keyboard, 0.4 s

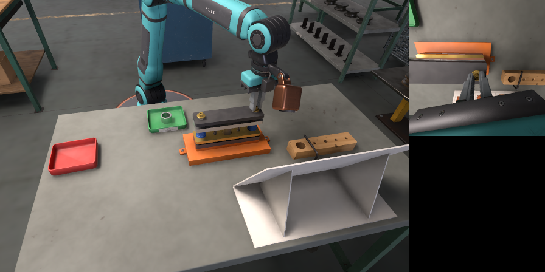R 169 503 672, 0 100 0, 90 0 44, 12. Camera 668, 1 69 73, 100 -1 0

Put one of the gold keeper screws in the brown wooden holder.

> q26 x12
